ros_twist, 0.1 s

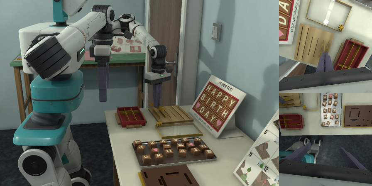R 260 -260 245, 0 0 -100, 0 -100 0, 128. L 486 75 62, 0 0 -100, -79 -61 0, 1. Base. Camera 335 -1200 562, 5 94 -33, 100 -5 2

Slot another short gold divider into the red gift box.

right_twist: {linear: {x: 0.000, y: 0.000, z: 0.000}, angular: {x: 0.00, y: 0.00, z: 0.00}}
right_gripper: {position: 0.128}
left_twist: {linear: {x: -0.206, y: -0.016, z: 0.005}, angular: {x: 0.00, y: -0.06, z: 1.62}}
left_gripper: {position: 0.003}
cmd_vel: {linear: {x: 0.000, y: 0.000}, angular: {z: 0.00}}
